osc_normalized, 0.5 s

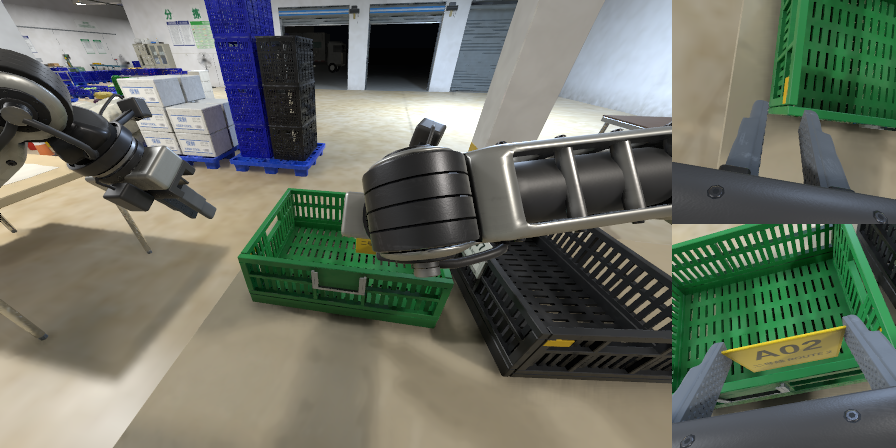R 423 -16 249, 78 0 -62, -1 -100 -1, 89. L 414 291 249, 49 -18 -85, -9 -98 15, 26. Base. Head 9 36. Camera 127 14 456, 80 13 -58, 16 -99 0

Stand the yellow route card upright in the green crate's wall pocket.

[-0.069, 0.393, -0.143, 0.001, -0.014, -0.002, -0.58, 0.000, 0.000, 0.000, 0.000, 0.000, 0.000, 0.53, 0.000, 0.000, 0.000, 0.000, 0.000]
